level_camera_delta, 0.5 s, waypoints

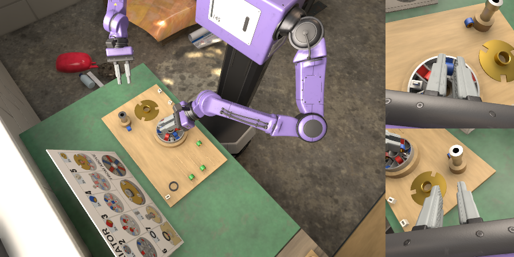R -227 805 607, 11 64 -76, -99 0 -14, 25. L -70 861 441, -78 62 -14, -18 0 98, 15. Base. Camera 1714, 4 89 45, 100 -5 0

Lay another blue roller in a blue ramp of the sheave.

R500500500 L501511500500500500497 B500500500
